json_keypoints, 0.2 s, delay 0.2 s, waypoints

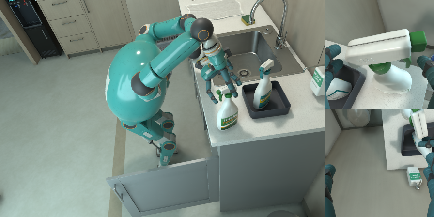R 410 -497 1296, 40 -6 -92, 8 100 -3, 126, tips 0 -75 146, 12 74 147, -12 74 147. L 420 -400 1141, 48 -68 -55, -88 -37 -31, 110, tips 0 64 146, 12 -63 147, -12 -62 146. Camera 225 -1185 1933, -8 68 -73, 98 -6 -17
{"right": {"points": [362.4, -489.7, 1406.3, 404.4, -569.8, 1298.8, 415.7, -424.2, 1293.9], "thumb": [0.0, -74.9, 145.6], "index": [11.5, 73.6, 146.7], "middle": [-11.5, 73.6, 146.7]}, "left": {"points": [361.8, -317.8, 1206.9, 363.1, -424.1, 1121.4, 476.6, -375.5, 1161.1], "thumb": [0.0, 64.3, 145.6], "index": [11.5, -62.7, 147.0], "middle": [-11.5, -62.3, 146.4]}}

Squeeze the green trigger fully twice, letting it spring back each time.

{"right": {"points": [362.2, -488.9, 1405.6, 404.1, -569.0, 1298.1, 415.4, -423.4, 1293.2]}, "left": {"points": [361.5, -317.8, 1207.8, 363.7, -423.7, 1122.9, 475.0, -376.3, 1161.8], "thumb": [0.0, 61.7, 145.6], "index": [11.5, -60.7, 147.0], "middle": [-11.5, -59.5, 146.3]}}
